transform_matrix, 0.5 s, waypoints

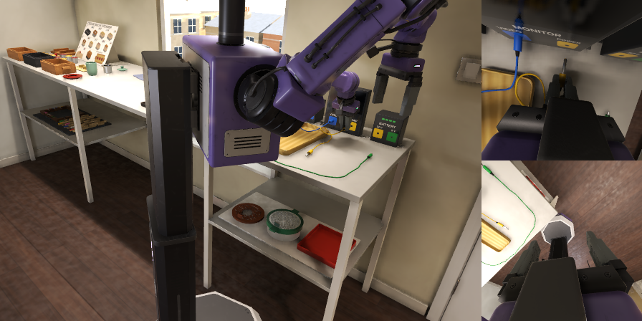R 448 -137 294, 0 0 -100, 0 -100 0, 94. L 650 290 59, 32 19 -93, 52 -86 0, 12. Base. Camera -206 -816 537, 31 84 -45, 95 -32 5
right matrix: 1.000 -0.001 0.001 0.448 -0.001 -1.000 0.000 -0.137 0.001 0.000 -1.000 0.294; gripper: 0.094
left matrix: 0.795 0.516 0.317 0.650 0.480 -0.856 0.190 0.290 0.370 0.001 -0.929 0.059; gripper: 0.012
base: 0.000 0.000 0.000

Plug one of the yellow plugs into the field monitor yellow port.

right matrix: 1.000 -0.001 0.000 0.448 -0.001 -1.000 0.000 -0.137 0.000 0.000 -1.000 0.294
left matrix: 0.790 0.528 0.311 0.661 0.492 -0.849 0.192 0.296 0.366 0.002 -0.931 0.052; gripper: 0.000
